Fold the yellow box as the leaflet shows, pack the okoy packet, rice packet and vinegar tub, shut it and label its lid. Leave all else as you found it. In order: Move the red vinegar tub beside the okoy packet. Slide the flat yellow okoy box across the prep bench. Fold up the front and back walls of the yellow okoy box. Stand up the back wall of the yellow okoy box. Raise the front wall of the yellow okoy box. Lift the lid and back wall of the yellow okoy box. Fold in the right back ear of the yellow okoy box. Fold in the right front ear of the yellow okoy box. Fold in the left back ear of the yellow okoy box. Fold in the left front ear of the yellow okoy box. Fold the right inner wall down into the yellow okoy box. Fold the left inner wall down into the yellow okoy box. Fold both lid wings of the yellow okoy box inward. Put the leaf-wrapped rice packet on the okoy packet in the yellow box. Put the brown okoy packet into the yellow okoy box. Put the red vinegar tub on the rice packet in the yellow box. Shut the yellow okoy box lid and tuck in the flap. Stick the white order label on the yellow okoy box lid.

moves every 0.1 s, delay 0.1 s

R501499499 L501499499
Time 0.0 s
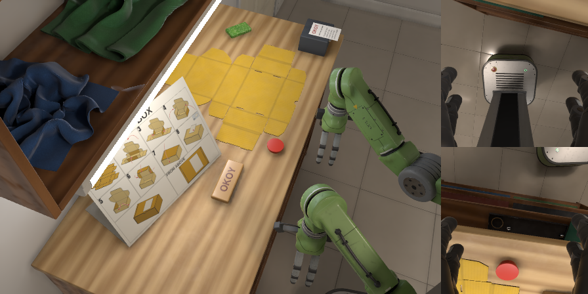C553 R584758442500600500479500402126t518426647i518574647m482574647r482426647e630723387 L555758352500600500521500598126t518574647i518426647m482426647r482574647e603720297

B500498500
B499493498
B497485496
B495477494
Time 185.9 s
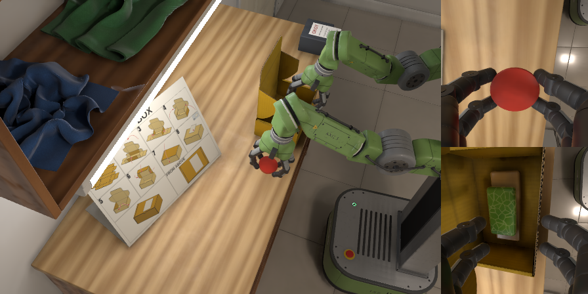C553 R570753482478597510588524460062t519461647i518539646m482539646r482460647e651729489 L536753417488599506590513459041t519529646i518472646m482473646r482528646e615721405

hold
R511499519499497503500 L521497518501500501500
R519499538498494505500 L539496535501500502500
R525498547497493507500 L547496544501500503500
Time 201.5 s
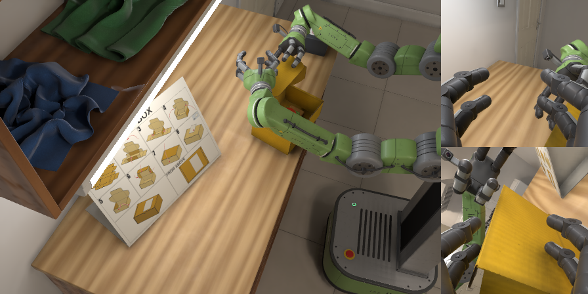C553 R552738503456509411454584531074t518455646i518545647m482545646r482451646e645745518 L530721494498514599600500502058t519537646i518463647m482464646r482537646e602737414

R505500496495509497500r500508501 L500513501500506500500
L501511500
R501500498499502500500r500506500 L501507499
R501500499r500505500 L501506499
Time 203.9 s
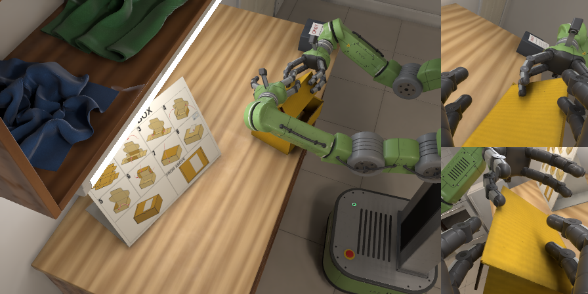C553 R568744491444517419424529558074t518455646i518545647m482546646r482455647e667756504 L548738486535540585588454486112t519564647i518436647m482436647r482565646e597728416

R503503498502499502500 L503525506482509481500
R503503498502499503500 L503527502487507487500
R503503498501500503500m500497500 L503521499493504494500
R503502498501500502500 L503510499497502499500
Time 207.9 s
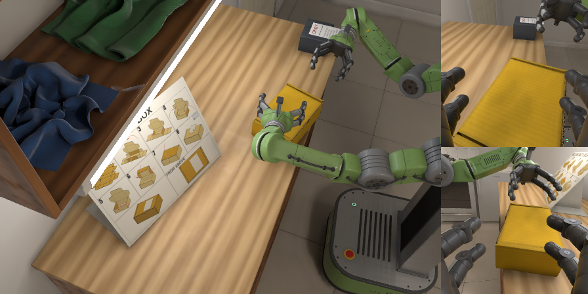C553 R593745509448517416414489551074t518455646i518545647m482545646r482455647e673756505 L550746465527534590596498472114t519565647i518435647m482435646r482565646e608742404

L497495485
hold
hold
hold
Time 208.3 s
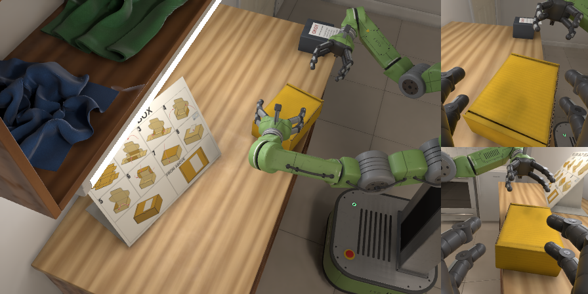C553 R593745509448517416414489551074t518455646i518545647m482545646r482455647e673756505 L549745461528534590596498471114t519565647i518435647m482435646r482565646e607740402

hold
hold
R500499498
hold
hold
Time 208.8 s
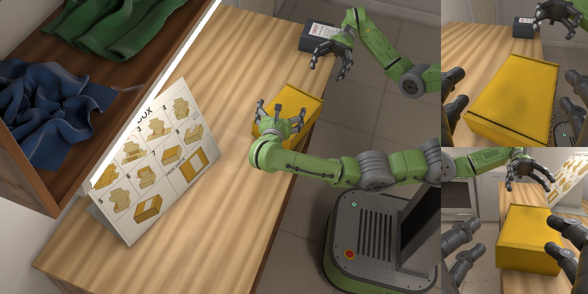C553 R593745509448517416414489551074t518455646i518545647m482545646r482455647e673756505 L549745461528534590596498471114t519565647i518435647m482435646r482565646e607740402

hold
L527501515502499510500
L552504530505497520500
L560508536507496525500
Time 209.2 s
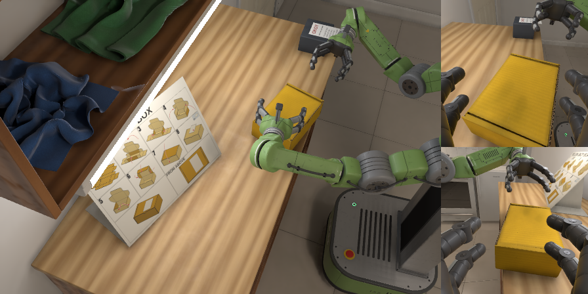C553 R592745509448517416414490551074t518455646i518545647m482545646r482455647e673756505 L555746465524535591596507472114t519565647i518435647m482435646r482565646e619747404

L550512534507496524500
L536527530505498517500
L523539526503499509500
L506535519
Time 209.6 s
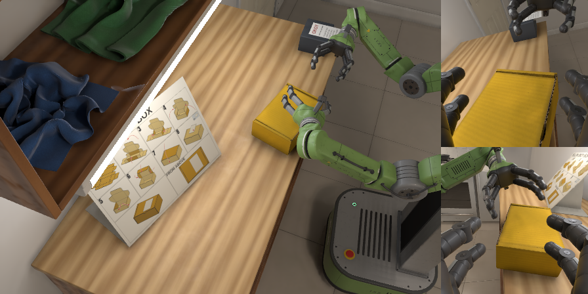C553 R593745509448517416414489551074t518455646i518545647m482545646r482455647e673756505 L574753479509533594591536478114t519565647i518435647m482435646r482565646e640757404

L494522512
L488509510
L487502510
L487500511
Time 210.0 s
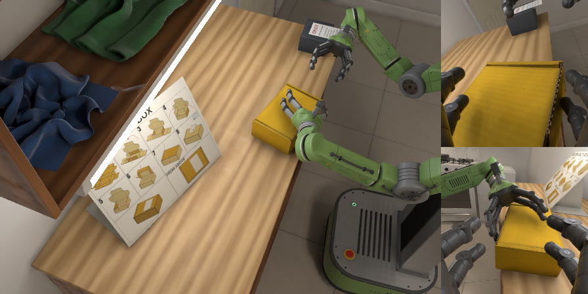C553 R592745509448517416414489551074t518455646i518545647m482545646r482455647e673756505 L571761485509532594590537479114t519565647i518435647m482435646r482566646e637758405

L487500510
R501500500 L491499506r500498501
L497498501
L505491495
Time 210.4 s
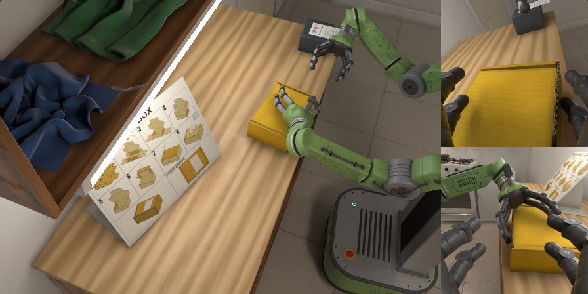C553 R593745509448517416414489551074t518455646i518545647m482545646r482455647e673756505 L567761488509532594590537479114t519565647i518435647m482435646r482567646e633757407

L509481491r500497501
L505469487r500499500
L496462484
L487465480
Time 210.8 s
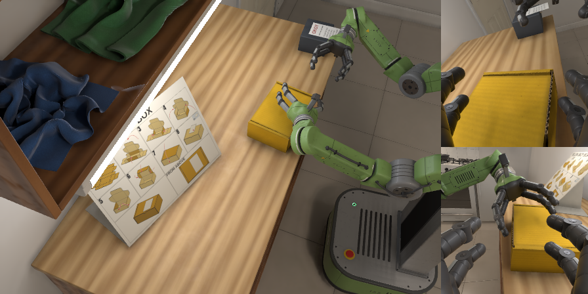C553 R593745509448517416414489551074t518455646i518545647m482545646r482455647e673756505 L568752484508532594590538479114t519565647i518435647m482435646r482564647e633755406

L481473478
L478478477
L480480478
L488487485
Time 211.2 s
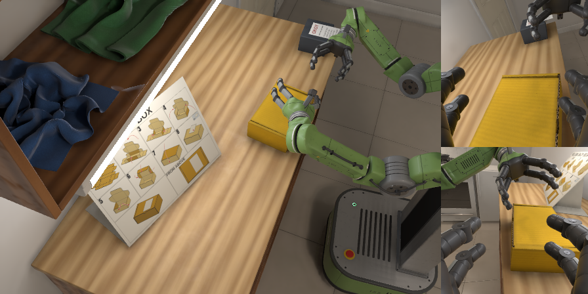C553 R593745509448517416414490551074t518455646i518545647m482545646r482455647e673756505 L560741475509532594590537479114t519565647i518435647m482435646r482565647e624750405

hold
hold
hold
hold
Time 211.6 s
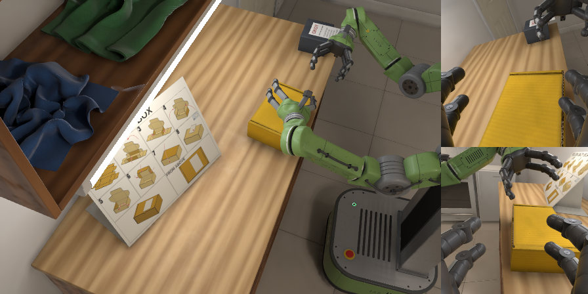C553 R593745509448517416414489551074t518455646i518545647m482545646r482455647e673756505 L558739473509532594590538479114t519565647i518435647m482435646r482565647e623749405

hold
hold
L501500500
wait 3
B499498500
B496493499
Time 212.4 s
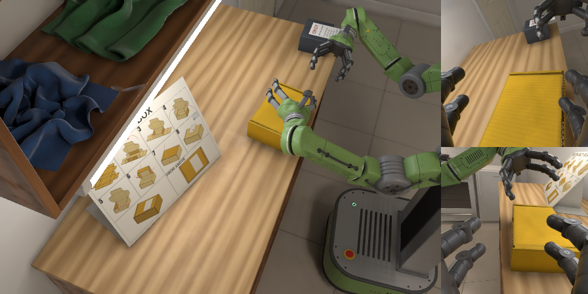C553 R593745509448517416414489551074t518455646i518545647m482545646r482455647e673756505 L558739473509532594590538479114t519565647i518435647m482435646r482565647e623750405

L501499500 B491485498
B486477497
B482470496
B478463494
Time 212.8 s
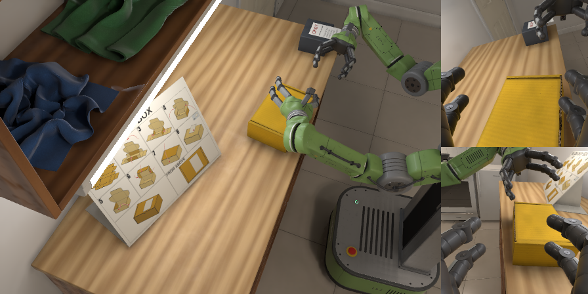C553 R599745514448517416415489551074t518455646i518545647m482545646r482455647e681756512 L563739479509532594590537479114t519565647i518435647m482435646r482565647e630750412

B474456493
B471450493
B469446493
B466443492
